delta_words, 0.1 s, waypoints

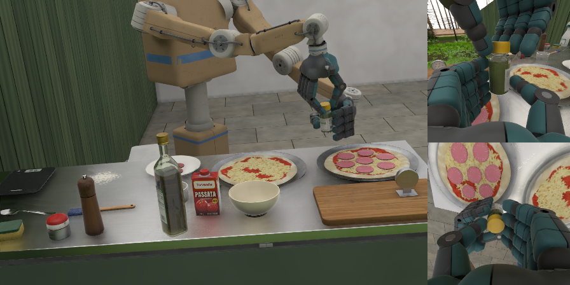R 322 533 1767, 7 100 6, -98 8 -18, 28, tips 0 -37 180, 43 17 184, 14 17 184, -14 18 184, -43 17 184. L 341 616 1784, -50 6 -87, -87 2 50, 41, tips 0 37 180, 43 -30 183, 14 -30 183, -14 -30 183, -43 -30 183. Camera 741, -3 34 94, 100 10 0

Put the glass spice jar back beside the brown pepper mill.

R near 1 tipaway 0 close 15t500519494i500491496m500490496r500490496l500491496 L right 0 tipnear 1 ccw 1 open 30t500515500i500483500m500483500r500483500l500484500
